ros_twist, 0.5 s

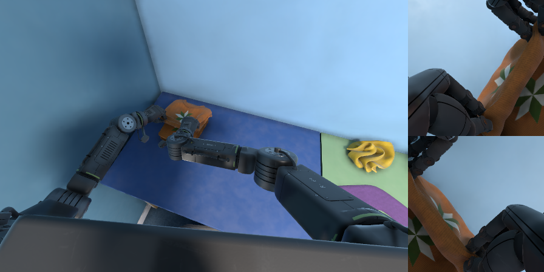R 542 99 899, 42 -14 -90, 91 -1 42, 2, tips 10 29 104, 19 43 106, 2 44 107, -10 40 103, -23 40 92. L 582 226 899, 42 -14 -90, -68 61 -41, 0, tips 16 -31 105, 18 -45 106, 4 -42 106, -11 -38 102, -23 -40 92. Base. Head 4 57. Camera 123 7 1496, 54 4 -84, 8 -100 0

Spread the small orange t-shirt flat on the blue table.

right_twist: {linear: {x: -0.038, y: 0.008, z: -0.034}, angular: {x: 0.01, y: 0.03, z: 0.00}}
right_gripper: {position: 0.000}
right_thumb: {thumb_x: 0.000, thumb_y: 0.000, thumb_z: 0.000}
right_index: {index_x: 0.000, index_y: 0.000, index_z: 0.000}
right_middle: {middle_x: 0.000, middle_y: 0.000, middle_z: 0.000}
right_ring: {ring_x: 0.000, ring_y: 0.000, ring_z: 0.000}
right_little: {little_x: 0.000, little_y: 0.000, little_z: 0.000}
left_twist: {linear: {x: -0.037, y: 0.009, z: -0.033}, angular: {x: -0.01, y: 0.02, z: 0.00}}
left_gripper: {position: 0.000}
left_thumb: {thumb_x: 0.000, thumb_y: 0.000, thumb_z: 0.000}
left_index: {index_x: 0.000, index_y: 0.000, index_z: 0.000}
left_middle: {middle_x: 0.000, middle_y: 0.000, middle_z: 0.000}
left_ring: {ring_x: 0.000, ring_y: 0.000, ring_z: 0.000}
left_little: {little_x: 0.000, little_y: 0.000, little_z: 0.000}
cmd_vel: {linear: {x: 0.000, y: 0.000}, angular: {z: 0.000}}
head: {pan: 0.00, tilt: 0.00}
